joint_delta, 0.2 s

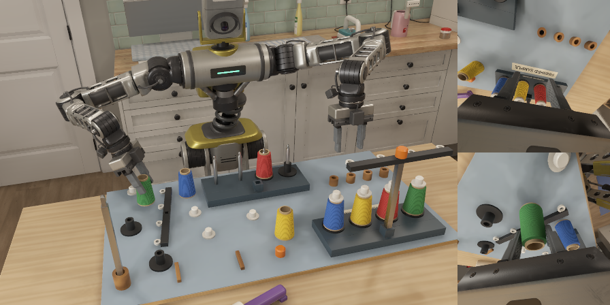R joints -7 76 8 121 93 -79 -37, 358 -313 977, 17 37 -91, -91 42 0, 45. L joints 115 52 -109 99 -79 85 -135, 471 261 1074, 10 1 -99, 0 100 0, 56. Torso joints 449. Base. Camera 1401 -266 1652, -85 17 -50, 22 98 -4

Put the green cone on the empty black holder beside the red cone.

R666468360510486467533496 L498500499500499498500500 T501
